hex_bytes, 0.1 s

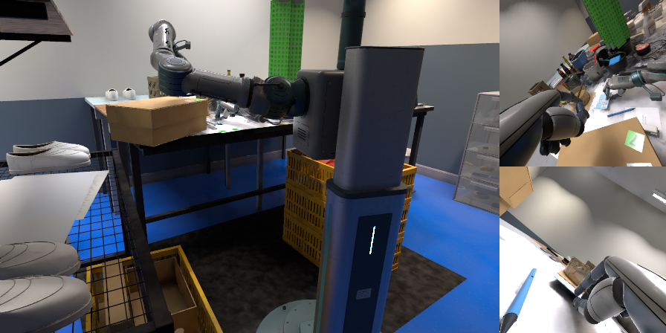R -152 265 1545, -51 72 47, -53 -70 49, 0, tips 15 40 122, 23 55 121, 4 54 122, -8 29 64, -17 31 56. L -269 83 1333, 8 99 15, -12 15 -98, 0, tips 33 -78 94, 29 -110 116, 6 -29 74, -8 -26 69, -19 -28 64. Camera 1083, 0 32 95, 100 -1 0

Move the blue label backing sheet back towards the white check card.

801800800800800800EBE7FA7E48038008218017FF820802800800800800800800800801800800800800FFF800800800800800800800800800800800800800800800
